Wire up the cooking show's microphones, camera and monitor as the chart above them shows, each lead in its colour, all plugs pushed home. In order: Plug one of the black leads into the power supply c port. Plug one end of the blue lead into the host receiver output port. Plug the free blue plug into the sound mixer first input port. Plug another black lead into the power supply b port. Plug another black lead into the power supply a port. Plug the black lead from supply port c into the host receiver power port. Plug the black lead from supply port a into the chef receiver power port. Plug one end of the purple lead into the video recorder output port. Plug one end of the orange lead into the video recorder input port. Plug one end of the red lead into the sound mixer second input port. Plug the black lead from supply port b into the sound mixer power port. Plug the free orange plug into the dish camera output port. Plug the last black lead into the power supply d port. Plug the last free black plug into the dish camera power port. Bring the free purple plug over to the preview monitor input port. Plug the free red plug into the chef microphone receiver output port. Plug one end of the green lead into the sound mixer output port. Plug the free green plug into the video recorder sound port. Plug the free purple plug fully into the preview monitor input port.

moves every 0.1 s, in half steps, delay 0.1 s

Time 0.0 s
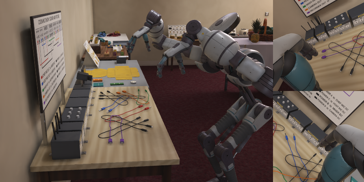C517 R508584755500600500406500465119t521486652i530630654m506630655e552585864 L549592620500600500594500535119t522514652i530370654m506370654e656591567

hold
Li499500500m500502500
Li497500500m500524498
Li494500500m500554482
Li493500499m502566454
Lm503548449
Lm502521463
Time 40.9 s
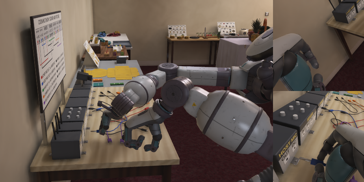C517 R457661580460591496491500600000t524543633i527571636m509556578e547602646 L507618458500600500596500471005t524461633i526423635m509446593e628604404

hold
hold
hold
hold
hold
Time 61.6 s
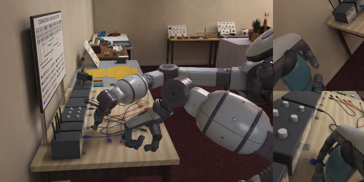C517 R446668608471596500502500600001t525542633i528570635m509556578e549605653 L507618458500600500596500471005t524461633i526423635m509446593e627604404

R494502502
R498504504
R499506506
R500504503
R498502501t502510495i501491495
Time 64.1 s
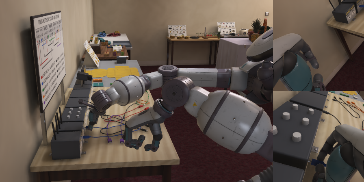C517 R439668608470595501501500600000t523542633i527569635m509556578e547605646 L507618458500600500596500471005t524461633i526423635m509446593e627604404

R488502501
R488502501
hold
R490504500
R488504501
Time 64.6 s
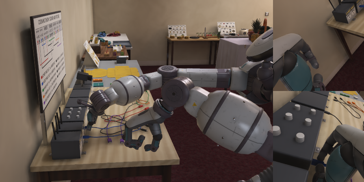C517 R437668608470595501501500600000t523542633i527569635m509556578e547605644 L507618458500600500596500471005t524461633i526423635m509446593e627604404

hold
hold
hold
R500502503
R507500503
hold
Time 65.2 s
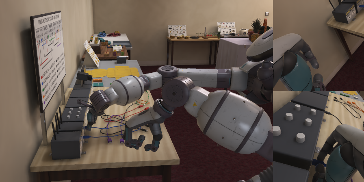C517 R437668608470595501501500600000t524542633i527569635m509556578e547605644 L507618458500600500596500471005t524461633i526423635m509446593e628604404

R504500502
hold
hold
Rt504515493i503487493
Rt501505498i501495498
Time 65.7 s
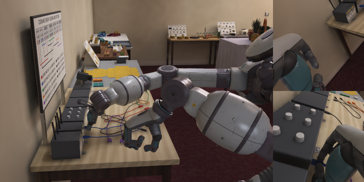C517 R438668608470596501501500600000t525542633i527569635m509556578e547605644 L506618458500600500596500471005t524461633i526423635m509446593e627604404

Rt500499500i499500500
Ri498501500
Rt499500500
Rt500500499i500501500
Rt499498499i499503499
Rt500495500i499509499m500499504
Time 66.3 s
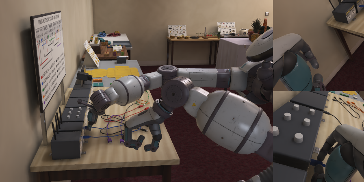C517 R438668608470596501502500600004t525539633i527571636m509556578e547605645 L507618458500600500596500471005t524461633i526423635m509446593e627604404

Rt500495500m500498509
Rt499497500i499505500m500499510
Rt500501500m500499509
Rt500503500m500500506
Rt500503500
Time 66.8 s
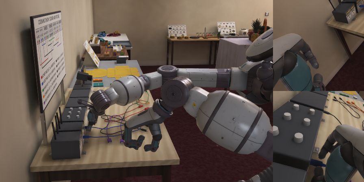C517 R438668608470596501502500600010t524535633i526579635m509554590e547605645 L507618458500600500596500471005t524461633i526423635m509446593e627604404

hold
Rm500500501
R502496499t500497500i500503500
R507482500
R514462502
R528442504
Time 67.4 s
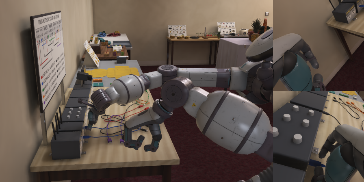C517 R439666608470595501502500600012t524535633i526581635m509554593e547604645 L506618458500600500596500471005t524461633i526423635m509446593e627604404

R541434509500496500500
R549438526500484500500
R549450544499472498500
R541466557499466498500
R535480559499462498500
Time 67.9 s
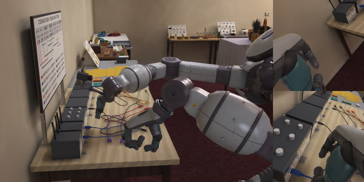C517 R450651614470595497488499599013t524535633i526582635m509554593e552596662 L507618458500600500596500471005t524461633i526423635m509446593e628604404

R531490559499460498500
R531494559497460500500
R531498559498460501500
R533500560498460501500
R532500561497460500500e573496590
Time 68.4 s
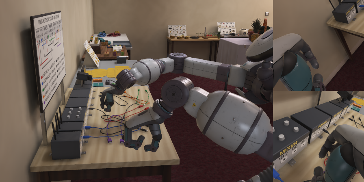C517 R458649629472595487455499589013t524535633i526582635m509554593e566594689 L507618458500600500596500471005t524461633i526423635m509446593e628604404

R531500559497460500500e574502585
R530500558498460501500e574504578
R532506558498460501500
R528498559497460500500
R530500562497460500500
